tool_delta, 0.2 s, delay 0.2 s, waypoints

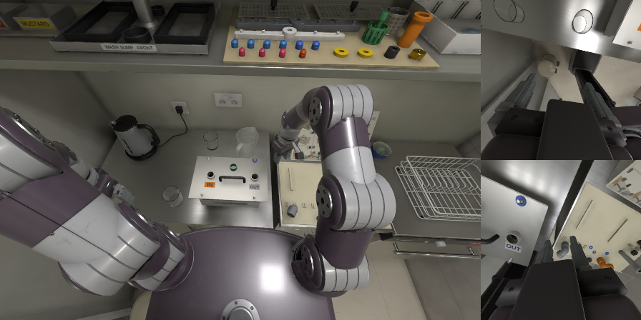R 174 665 453, 0 100 0, 85 0 52, 36. L -391 547 217, 0 100 1, 100 0 -3, 94. Base. Camera 904, 0 83 55, 100 0 0

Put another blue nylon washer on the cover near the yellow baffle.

R475521511500500537500 L500500500501499500500 B500499500
